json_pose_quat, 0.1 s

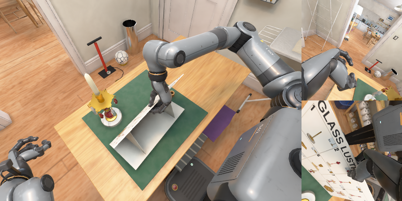R 451 36 258, 28 48 -83, -90 -18 -40, 0, tips 17 40 123, 24 53 125, 6 53 123, -13 52 120. L 640 416 265, 43 -75 -50, -81 -57 15, 11, tips 17 -27 107, 26 -65 109, 6 -44 75, -13 -40 67. Camera 240 243 762, 39 -37 -84, -72 -70 -3
{"right": {"position": [0.451, 0.036, 0.258], "rotation": [0.288, -0.766, 0.574, 0.036], "gripper": 0.000, "thumb": [0.017, 0.040, 0.123], "index": [0.024, 0.053, 0.125], "middle": [0.006, 0.053, 0.123], "ring": [-0.013, 0.052, 0.120]}, "left": {"position": [0.640, 0.416, 0.265], "rotation": [0.289, 0.785, -0.366, 0.407], "gripper": 0.011, "thumb": [0.017, -0.027, 0.107], "index": [0.026, -0.065, 0.109], "middle": [0.006, -0.044, 0.075], "ring": [-0.013, -0.040, 0.067]}}

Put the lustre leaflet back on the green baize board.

{"right": {"position": [0.438, 0.036, 0.251], "rotation": [0.306, -0.766, 0.565, 0.014], "thumb": [0.021, 0.067, 0.110], "index": [0.022, 0.034, 0.115], "middle": [0.006, 0.047, 0.120], "ring": [-0.013, 0.048, 0.119]}, "left": {"thumb": [0.017, -0.027, 0.108], "index": [0.025, -0.065, 0.109], "ring": [-0.013, -0.040, 0.066]}}
